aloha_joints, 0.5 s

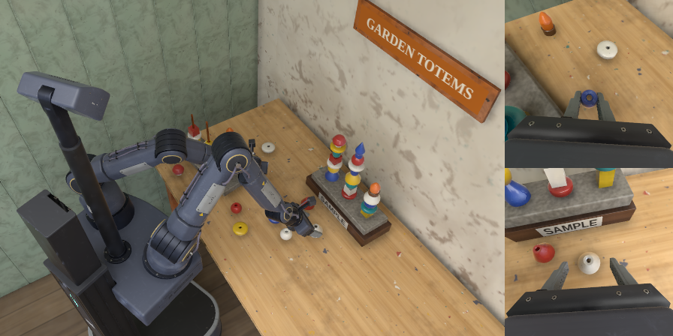R joints -7 35 -47 118 -34 -17 35, 476 -440 60, 57 -28 -78, -44 -90 0, 78. L joints -58 80 -30 66 -30 48 99, 569 -108 42, 53 34 -78, 53 -85 0, 28. Torso joints 475. Base. Camera -353 -837 1428, 50 40 -76, 62 -78 0
[-1.010, 1.389, -0.523, 1.151, -0.527, 0.840, 1.720, 0.26, -0.125, 0.618, -0.826, 2.054, -0.598, -0.299, 0.604, 0.71, 0.475, 0.000, 0.000, 0.000]

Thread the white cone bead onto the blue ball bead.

[-1.078, 1.114, -0.544, 1.297, -0.533, 0.937, 1.607, 0.00, -0.125, 0.618, -0.826, 2.053, -0.598, -0.299, 0.604, 0.71, 0.475, 0.000, 0.000, 0.000]
